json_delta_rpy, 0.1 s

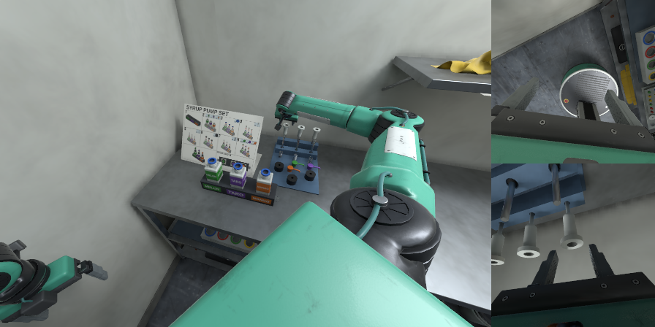R 586 -733 175, 29 -57 -77, 89 46 0, 52. L 436 232 119, 0 0 -100, 0 -100 0, 110. Base. Head -40 44. Camera 118 -54 633, 55 -46 -70, -64 -77 0

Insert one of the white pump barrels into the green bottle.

{"right": {"position": {"x": 0.4, "y": -0.5, "z": -4.1}}}
